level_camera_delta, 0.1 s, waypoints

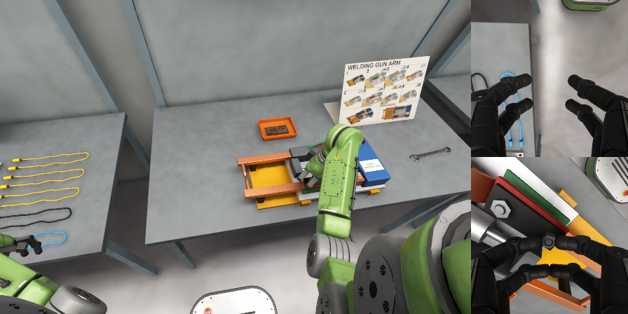R 265 718 420, -13 99 11, -65 0 -76, 12, tips 19 -15 130, 18 14 131, -18 6 127, -18 -7 128. L -566 661 115, 0 100 0, 16 0 -99, 45, tips 19 31 146, 18 -31 146, -18 -31 147, -18 31 146. Base. Head -9 54. Camera 826, 0 81 58, 100 0 0

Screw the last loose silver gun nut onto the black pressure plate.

R509501505501562500488t500505497i500491495m500498499r500501499 L500500500500500500501i500499500m500499500r500500500 B500500500 E502500
